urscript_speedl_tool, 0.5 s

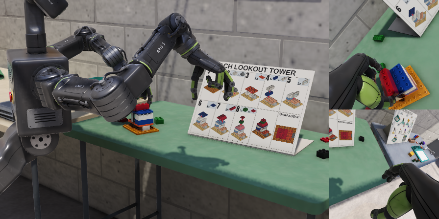R 129 315 1366, 1 100 1, 100 -1 -3, 73, tips 15 3 125, 23 91 125, 6 91 125, -10 41 66, -22 39 59. L -99 468 1858, -1 100 -2, -87 -2 -49, 38, tips 14 -12 124, 14 -83 125, 6 -45 63, -10 -43 56, -22 -42 51. Base. Camera 564, 0 25 97, 100 1 0

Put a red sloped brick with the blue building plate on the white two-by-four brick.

speedl(in_tool([0.001, 0.002, 0.001, 0.00, 0.00, 0.00]), a=5) # right
rq_move(60) # right
set_thumb([0.000, 0.000, 0.000]) # right
set_index([0.000, 0.000, 0.000]) # right
set_middle([0.000, 0.000, 0.000]) # right
set_ring([0.000, 0.000, 0.000]) # right
set_little([0.000, 0.000, 0.000]) # right
speedl(in_tool([0.002, -0.003, -0.007, 0.01, 0.00, 0.00]), a=5) # left
rq_move(191) # left
set_thumb([-0.005, 0.069, 0.019]) # left
set_index([-0.008, -0.067, 0.017]) # left
set_middle([0.000, 0.000, 0.000]) # left
set_ring([0.000, 0.000, 0.000]) # left
set_little([0.000, 0.000, 0.000]) # left
set_base([0.000, 0.000, 0.000])
